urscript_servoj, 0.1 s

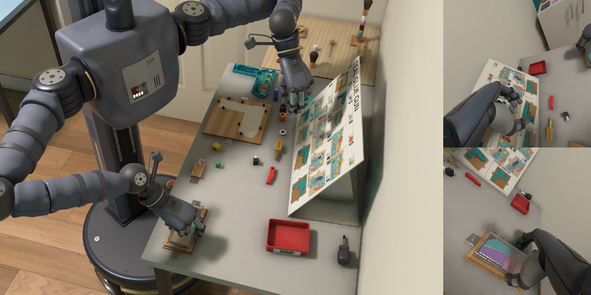R joints 92 58 -117 134 -146 49 -111, 424 -145 29, 2 3 -100, 87 49 3, 54, tips 14 9 124, 23 79 125, 6 79 125, -10 43 56, -22 42 51. L joints 80 76 -60 133 82 -76 34, 430 248 223, 0 0 -100, -92 38 0, 29, tips 15 -25 125, 23 -68 126, 6 -69 126, -10 -40 66, -21 -39 60. Torso joints 611. Base. Camera 1003 -590 1099, -49 49 -72, 71 71 0
servoj([1.6007, 1.0155, -2.0499, 2.3360, -2.5492, 0.8610, -1.9365]) # right
rq_move(111) # right
set_thumb([0.014, 0.009, 0.124]) # right
set_index([0.023, 0.079, 0.125]) # right
set_middle([0.006, 0.079, 0.125]) # right
set_ring([-0.010, 0.043, 0.056]) # right
set_little([-0.022, 0.042, 0.051]) # right
servoj([1.3978, 1.3330, -1.0400, 2.3166, 1.4284, -1.3290, 0.6007]) # left
rq_move(178) # left
set_thumb([0.015, -0.025, 0.125]) # left
set_index([0.023, -0.068, 0.126]) # left
set_middle([0.006, -0.069, 0.126]) # left
set_ring([-0.010, -0.040, 0.066]) # left
set_little([-0.021, -0.039, 0.060]) # left
set_torso([0.611])
set_base([0.000, 0.000, 0.0000])

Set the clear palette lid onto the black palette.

servoj([1.6089, 1.0380, -2.0601, 2.3358, -2.5308, 0.8434, -1.9636]) # right
rq_move(150) # right
set_thumb([0.016, 0.027, 0.123]) # right
set_index([0.023, 0.075, 0.125]) # right
set_middle([0.006, 0.070, 0.123]) # right
servoj([1.3987, 1.3334, -1.0390, 2.3172, 1.4297, -1.3302, 0.6007]) # left
set_thumb([0.015, -0.024, 0.125]) # left
set_middle([0.006, -0.069, 0.125]) # left
set_little([-0.021, -0.039, 0.059]) # left
